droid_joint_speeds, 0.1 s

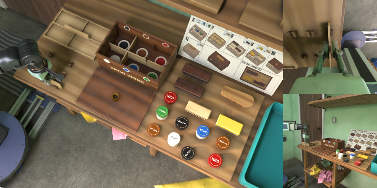R joints -47 90 38 2 0 -90 46, 390 366 52, 0 0 -100, 1 -100 0, 13. Torso joints 588. Base. Camera 986 93 1236, -19 31 -93, 88 47 -2

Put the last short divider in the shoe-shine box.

[0.00, 0.00, 0.000, 0.000, 0.00, 0.00, 0.00, 1.00, 0.000, 0.000, 0.000, 0.00]
